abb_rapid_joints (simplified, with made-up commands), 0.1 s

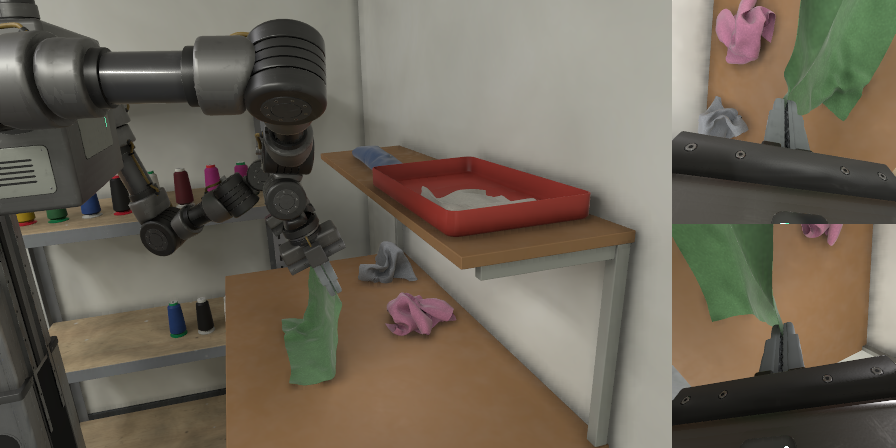R joints 91 17 -122 108 -55 -30 89, 521 -129 202, 37 5 -93, 93 -3 37, 2. L joints 14 2 -29 112 27 -95 -85, 524 117 199, 45 -14 -88, -89 -5 -45, 2. Torso joints 942. Base. Camera 358 -959 592, 20 93 -30, 97 -23 -7
T_ROB_R: MoveAbsJ [90.7,16.7,-122.2,108.1,-55.3,-30.4,88.9], v10, fine, tool0;
T_ROB_R: g_MoveTo 1.8;
T_ROB_L: MoveAbsJ [13.5,2.4,-29.3,111.5,27.3,-95.3,-85.0], v10, fine, tool0;
T_ROB_L: g_MoveTo 2.3;
Set_torso [941.9];
Set_base [0.0,0.0,0.0];

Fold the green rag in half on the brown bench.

T_ROB_R: MoveAbsJ [88.2,16.5,-122.6,102.6,-52.2,-30.2,83.7], v300, fine, tool0;
T_ROB_R: g_MoveTo 0.0;
T_ROB_L: MoveAbsJ [14.7,-0.1,-26.6,105.2,26.4,-92.7,-87.7], v300, fine, tool0;
T_ROB_L: g_MoveTo 5.2;
